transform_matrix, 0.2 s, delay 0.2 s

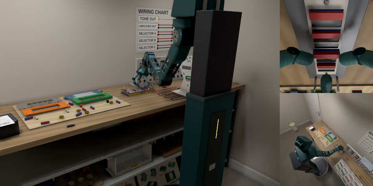R 574 -65 46, -2 34 -94, -88 44 18, 38, tips 0 -31 137, 27 15 137, -18 11 132. Base. Camera -773 889 503, 78 -56 -29, -58 -82 2
matrix: -0.475 -0.880 -0.018 0.574 -0.829 0.441 0.345 -0.065 -0.295 0.179 -0.938 0.046; gripper: 0.038; thumb: 0.000 -0.031 0.137; index: 0.027 0.015 0.137; middle: -0.018 0.011 0.132
base: 0.000 0.000 0.000

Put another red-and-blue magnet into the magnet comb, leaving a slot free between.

matrix: -0.475 -0.880 -0.013 0.574 -0.830 0.443 0.340 -0.064 -0.294 0.172 -0.940 0.045; gripper: 0.024; thumb: 0.000 -0.024 0.134; index: 0.018 0.011 0.132; middle: -0.018 0.010 0.132
